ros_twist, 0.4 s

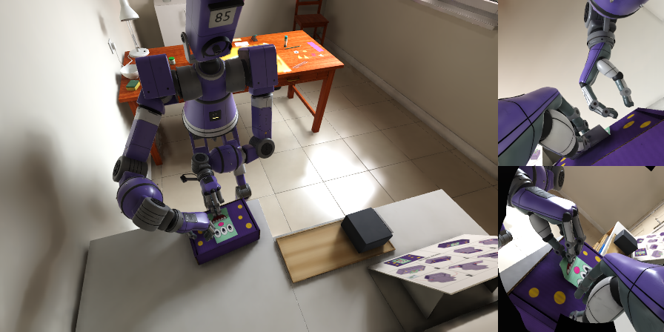R 517 -172 904, 7 -3 -100, -10 99 -4, 20, tips 15 29 125, 21 64 125, 4 64 125, -13 65 122. L 452 -101 899, 78 10 -62, -61 -8 -79, 0, tips 15 -40 124, 24 -52 126, 6 -52 125, -10 -41 59. Base. Camera 910 -121 1644, -64 20 -75, 31 95 -1

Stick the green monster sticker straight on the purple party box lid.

right_twist: {linear: {x: -0.015, y: 0.157, z: -0.006}, angular: {x: 0.00, y: 0.00, z: 0.00}}
right_gripper: {position: 0.020}
right_thumb: {thumb_x: 0.000, thumb_y: 0.000, thumb_z: 0.000}
right_index: {index_x: 0.000, index_y: 0.000, index_z: 0.000}
right_middle: {middle_x: 0.000, middle_y: 0.000, middle_z: 0.000}
right_ring: {ring_x: 0.000, ring_y: 0.000, ring_z: 0.000}
left_twist: {linear: {x: 0.000, y: 0.000, z: 0.000}, angular: {x: 0.00, y: 0.00, z: 0.00}}
left_gripper: {position: 0.000}
left_thumb: {thumb_x: 0.000, thumb_y: 0.000, thumb_z: 0.000}
left_index: {index_x: 0.000, index_y: 0.000, index_z: 0.000}
left_middle: {middle_x: 0.000, middle_y: 0.000, middle_z: 0.000}
left_ring: {ring_x: 0.000, ring_y: 0.000, ring_z: 0.000}
cmd_vel: {linear: {x: 0.000, y: 0.000}, angular: {z: 0.000}}
